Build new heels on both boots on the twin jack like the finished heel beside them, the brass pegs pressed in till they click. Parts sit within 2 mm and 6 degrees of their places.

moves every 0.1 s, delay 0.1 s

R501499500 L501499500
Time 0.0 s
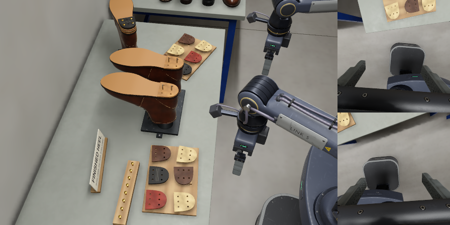C551 R586708474500600500537500593110e664645473 L549702378500600500537500593110e610644328

B502498500
B508493502
B516485504
B524477505
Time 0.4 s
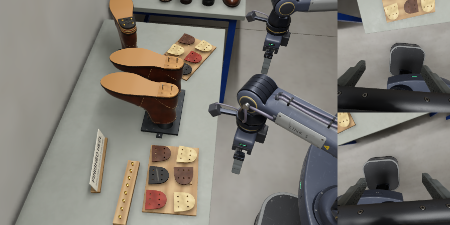C551 R583708477500600500537500593110e661645477 L548702380500600500537500593110e608644332

B531471507
B537466508
B542461509
B545458510
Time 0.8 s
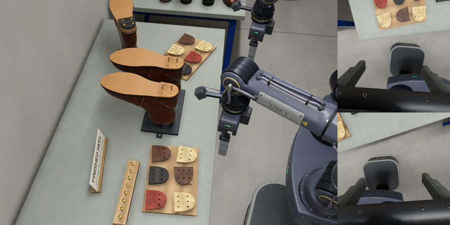C551 R572708495500600500535500594110e650645496 L539702398500600500535500594110e600644350

B548456511
R501500500 L501500500 B548456511
B548455511
B547456511
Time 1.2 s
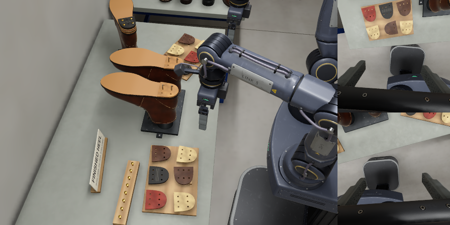C551 R556708517500600500531500595110e634645522 L526702419500600500532500595110e589644374

B544460510
B539464508
B534468507
B526475506
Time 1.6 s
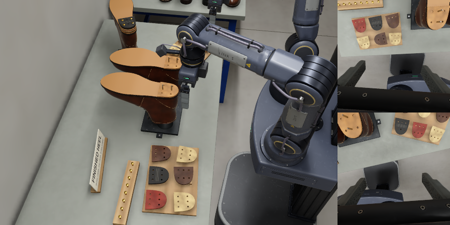C551 R543709537500600500529500596110e621645542 L515702438500600500529500596110e580644393

B519482505
B511490503
hold
R501499498
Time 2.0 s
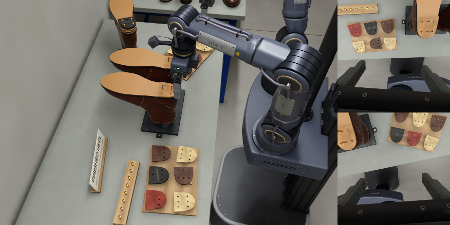C551 R538709542500600500528500596110e616645549 L511702443500600500528500596110e577644399

hold
hold
hold
hold
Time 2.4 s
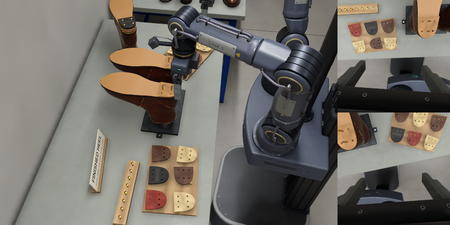C551 R538709542500600500528500596110e616645549 L511702443500600500528500596110e577645399

hold
L500504499
L498510499500499500500
L495519498500498500500
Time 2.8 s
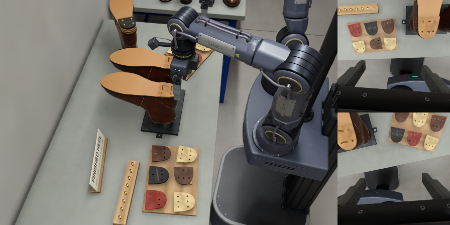C551 R538708542500600500528500596110e616645549 L511704442500600500528500596110e576645399

L493528498500498500472
L489542497500496500500
L486552496500495500500
L485556495500494500500
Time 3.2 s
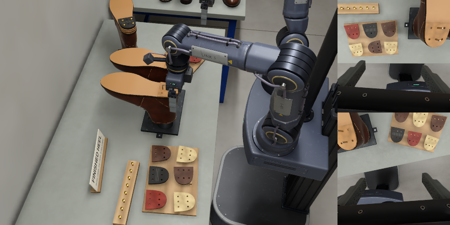C551 R538708542500600500528500596110e616645549 L506721441501600500522500597109e571645402

L485558495500493501500
L485557496500493501500
L486557496500493501500
L487557496500493501500
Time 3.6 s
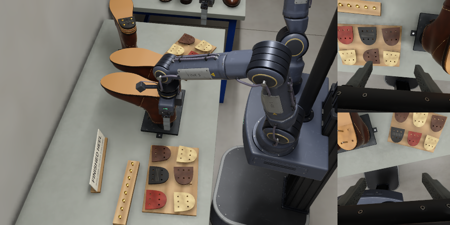C551 R538708542500600500528500596110e616645549 L499747440501600500512500599082e558648408

L487559496500493501500
L488558497500493501500
L490556497501494501500
L493547497501496501500
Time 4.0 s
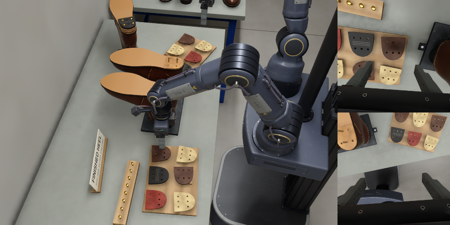C551 R538708542500600500528500596110e616645549 L494773439500600500502500600082e542657414

L495536498500497500500
L498523500
L500514500500499501500
hold
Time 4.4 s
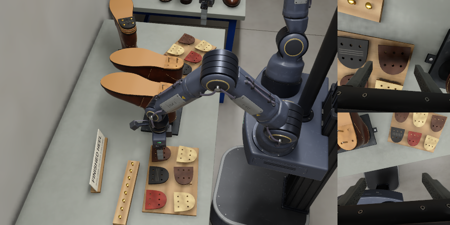C551 R538708542500600500528500596110e616645549 L492785438500600500499500600082e534663417

L501501500
hold
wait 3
L501498499
hold
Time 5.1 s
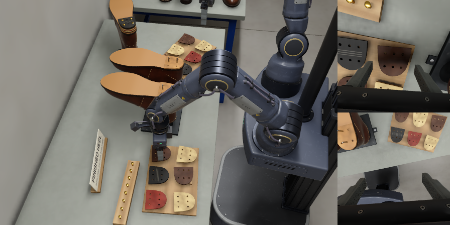C551 R538708542500600500528500596110e616645549 L492785438500600500499500600082e534663417

hold
hold
L501507500
L502514500
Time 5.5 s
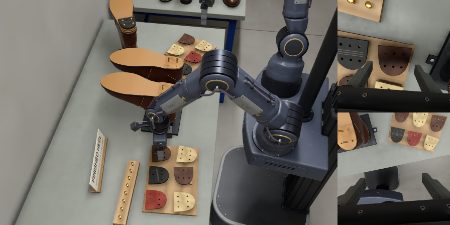C551 R538708542500600500528500596110e616645549 L492786438500600500499500600082e533664417

L502516500
L501514500
L501510500
L501506499500500500481
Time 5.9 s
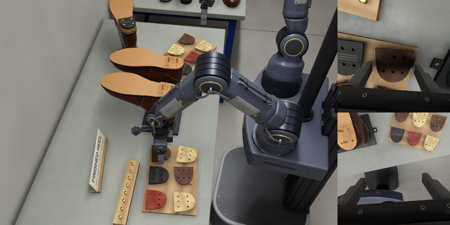C551 R538708542500600500528500596110e616645549 L492792438500600500499500600082e530667419

hold
L500500500
hold
hold
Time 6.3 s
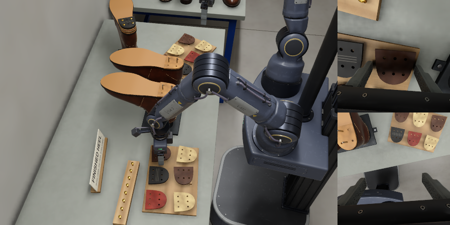C551 R538708542500600500528500596110e616645549 L492793438500600500499500600071e529668419

hold
R500500500 L501499500
R498504502 L501495500
R495509504500501500500 L501488500500500500490
R489517507500502500500 L501478501
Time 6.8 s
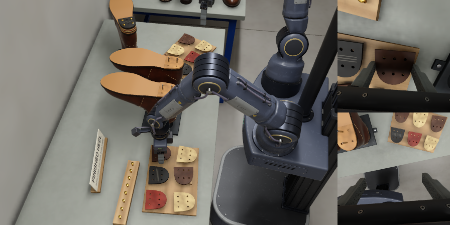C551 R537710542500600500528500596110e615645549 L492792438500600500499500600070e531666419

R483525511500504500472 L501468502500501500500
R476536515500505500500 L501456505500503500500
R469545519500507500500 L501444507500504500500
R468548520500508501500 L501441509500504499500
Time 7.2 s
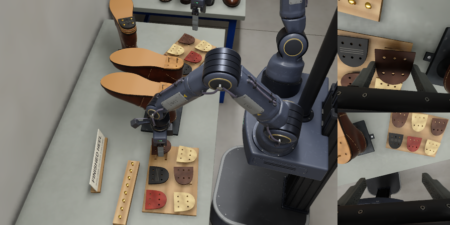C551 R528723548501600500534500594099e602648552 L493776440500600500502500600070e541657415

R468550520500509501500 L502440513500505499500
R469550519500509501500 L503443516500505500500
R468552519501510501500 L503443521500505500500
R469551519501510501500 L503449528500505499500
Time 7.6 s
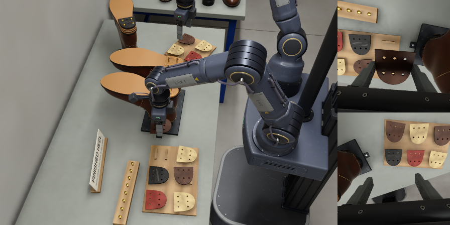C551 R514746557501600499547500588082e584657556 L493750446500600500509500600070e553650412

R471552518500509501500 L503455534500504500500
R472555517500509501500 L504469537500503500500
R476553515500508501500 L504486532500502500500
R482547511500506501500 L503498522500502500500
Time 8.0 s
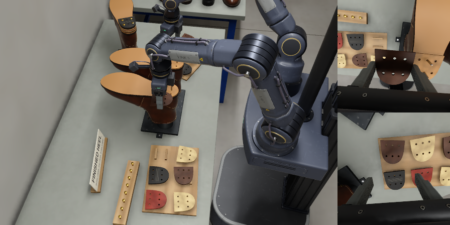C551 R502769565501600500558500581082e567672559 L495733460500600500514500599070e554649417

R488537507501504501500 L502503512
R494524503501502501500 L501503505
R498516501500502501500
R500507500500501500500
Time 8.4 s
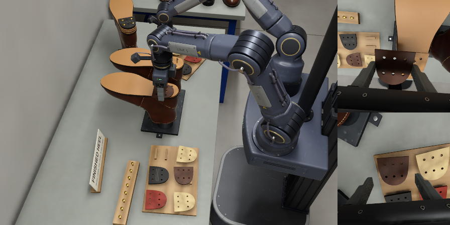C551 R497784568500600500563500578082e561680560 L495734465500600500516500599070e553649419

hold
hold
hold
hold
hold
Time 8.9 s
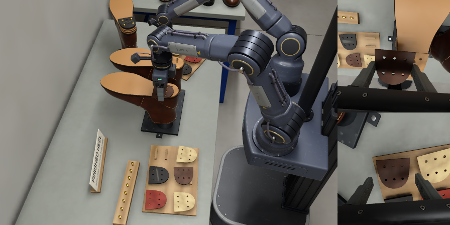C551 R497785568500600500563500578082e560681560 L495734465500600500516500599070e553649419

R501498499
hold
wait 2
R501506500 L503500505
R502513500500501501500 L506501511
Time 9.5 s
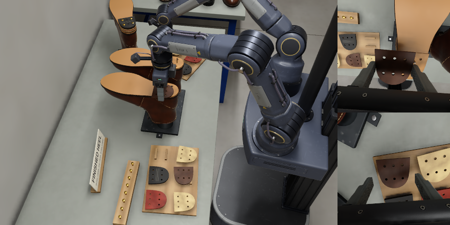C551 R497785568500600500563500578082e560681560 L496734466500600500516500599070e553649419

R502516501 L508502517
R501514500 L510502519
R501510500 L509502518
R501506499 L507501513
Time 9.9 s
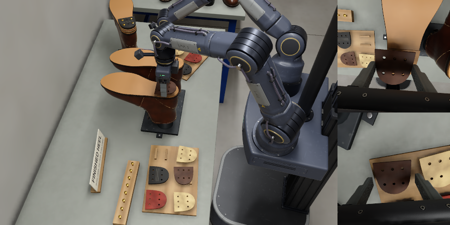C551 R497792568500600500564500577082e558684561 L499735473500600500516500599070e552649423

Re499505503 L504501507
L502502502
L501505500
R500499500 L501508499
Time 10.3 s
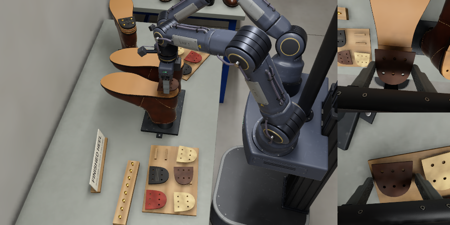C551 R497793568500600500564500577082e559685562 L500736476500600500516500599070e552650424

hold
L501502499
hold
hold
hold
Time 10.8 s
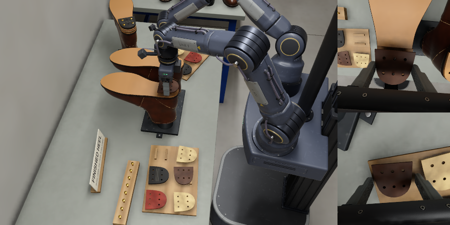C551 R497793568500600500564500577082e559685562 L500739476500600500516500599070e552650424

L501509500
R501499499500500500481 L501516500500501500512
L501512499
hold
